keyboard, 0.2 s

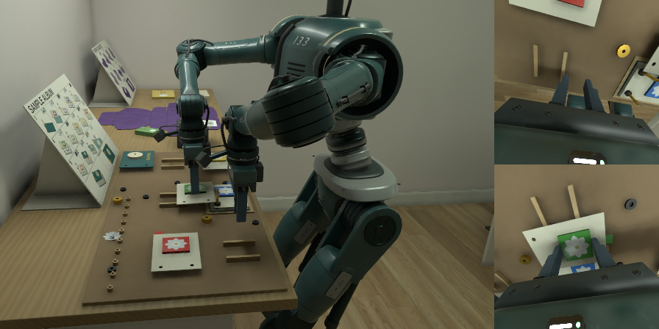R -121 481 1082, 4 100 -5, -14 5 99, 55. L 0 453 881, 0 100 1, -15 -1 99, 28. Base. Camera 527, 1 36 93, 100 -3 0

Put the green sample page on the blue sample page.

R> r27 i1 j1 x4
